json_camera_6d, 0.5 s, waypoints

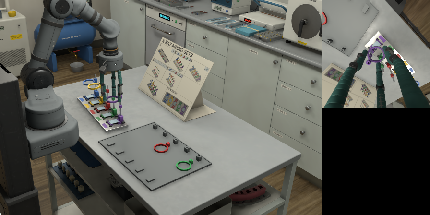R -211 -48 1796, -1 88 47, -89 20 -41, 57. Base. Camera 951, 2 -88 -47
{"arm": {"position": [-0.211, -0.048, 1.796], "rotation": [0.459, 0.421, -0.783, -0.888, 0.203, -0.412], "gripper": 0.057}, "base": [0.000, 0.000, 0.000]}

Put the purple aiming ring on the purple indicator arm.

{"arm": {"position": [-0.212, -0.036, 1.803], "rotation": [0.459, 0.421, -0.783, -0.888, 0.203, -0.412], "gripper": 0.050}, "base": [0.000, 0.000, 0.000]}
